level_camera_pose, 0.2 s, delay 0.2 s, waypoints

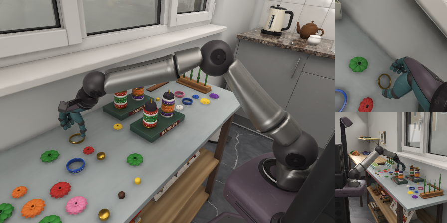R -295 488 616, -1 100 0, -89 -1 46, 64, tips 15 7 125, 21 86 125, 4 86 126, -12 87 121, -28 88 109. Base. Camera 536, 4 53 85, 100 -8 0
R426622404499600500411499546064t500500500i500500500m500500500r500500500l500500500 B500500500

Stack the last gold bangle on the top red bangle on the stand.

R426624404499600500412499547064l500501500 B499501500
